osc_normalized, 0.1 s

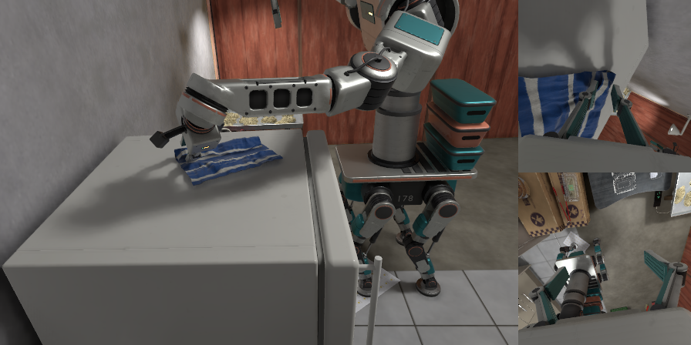R 468 -300 1047, -15 0 -99, 0 -100 0, 144. L 679 571 888, 38 -67 -64, 32 -56 77, 30. Camera 442 1355 1238, 8 -88 -47, -100 -6 -7

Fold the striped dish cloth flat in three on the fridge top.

[0.000, 0.000, 0.000, 0.000, 0.000, 0.000, -1.00, 0.003, -0.009, -0.006, 0.000, 0.000, 0.000, 0.75]
